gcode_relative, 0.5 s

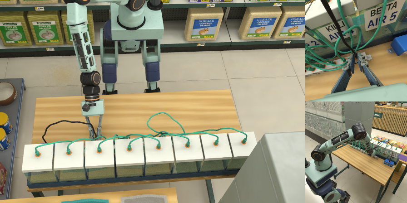R 652 -190 868, 71 3 -70, 0 -100 -5, 12. Camera 1407 -89 2280, -56 10 -82, 9 99 6

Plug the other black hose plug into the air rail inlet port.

G91 G1 X-0.3 Y-0.1 Z1.1 A0.0 B0.1 C-0.1 S0.0
